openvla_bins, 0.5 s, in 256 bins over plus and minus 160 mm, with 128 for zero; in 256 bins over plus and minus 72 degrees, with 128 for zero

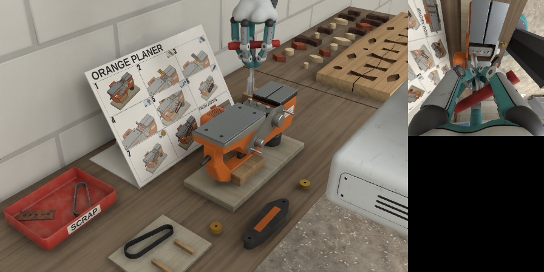R 114 -179 1052, 0 92 38, 6 38 -92, 4, tips 0 -7 145, 9 -2 147, 6 10 148, -6 10 148, -9 -2 147. Base. Camera 698, 0 -84 -54

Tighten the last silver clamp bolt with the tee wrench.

128 140 136 127 136 131 38 128 128 127 128 127 128 128 128 128 128 128 128 128 128 128 128 128 128
